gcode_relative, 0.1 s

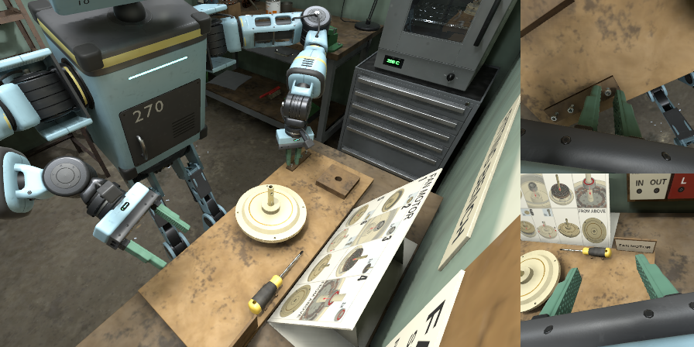R 478 -243 230, 75 32 -58, 40 -92 1, 73. L 380 260 51, -1 -1 -100, -61 -79 1, 18. Base. Camera 807 -335 694, -50 51 -69, 73 69 -2

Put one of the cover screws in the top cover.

T2 G91 G1 X-0.4 Y0.5 Z-0.6
